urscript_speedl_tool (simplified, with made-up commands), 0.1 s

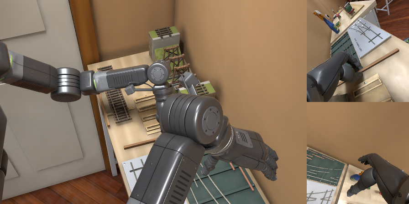R 154 604 351, 0 100 0, 99 0 15, 96, tips 15 -12 123, 21 106 124, 4 106 125, -13 107 122, -28 104 102. L 31 950 665, 1 100 0, -31 1 95, 4, tips 15 -35 125, 24 -54 126, 6 -54 125, -10 -40 59, -20 -38 54. Base. Camera 964, -1 76 65, 100 1 0

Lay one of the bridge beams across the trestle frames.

right: speedl(in_tool([0.000, 0.000, 0.000, 0.00, 0.00, 0.00]), a=5)
right: rq_move(0)
right: set_thumb([0.000, 0.000, 0.000])
right: set_index([0.000, 0.000, 0.000])
right: set_middle([0.000, 0.000, 0.000])
right: set_ring([0.000, 0.000, 0.000])
right: set_little([0.000, 0.000, 0.000])
left: speedl(in_tool([0.000, 0.000, 0.000, 0.00, 0.00, 0.00]), a=5)
left: rq_move(255)
left: set_thumb([0.000, 0.000, 0.000])
left: set_index([0.000, 0.000, 0.000])
left: set_middle([0.000, 0.000, 0.000])
left: set_ring([0.000, 0.000, 0.000])
left: set_little([0.000, 0.000, 0.000])
set_base([0.000, 0.000, 0.00])
